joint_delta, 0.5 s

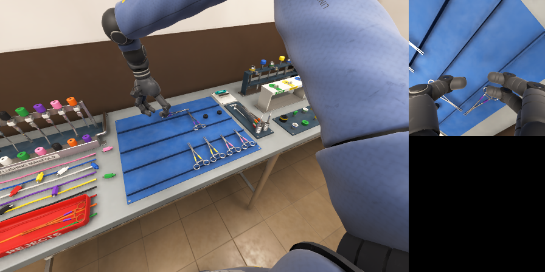R joints 119 8 -120 92 -70 31 119, 770 42 87, -6 -9 -99, 63 77 -10, 38, tips 0 -31 159, 15 30 160, -15 30 160. Torso joints 603. Base. Head -14 44. Camera 136 -22 538, 69 -17 -70, -24 -97 0

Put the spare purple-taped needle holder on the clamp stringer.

R459512487391465522619499t500500500i500500500m500501500 B500500500 E501500
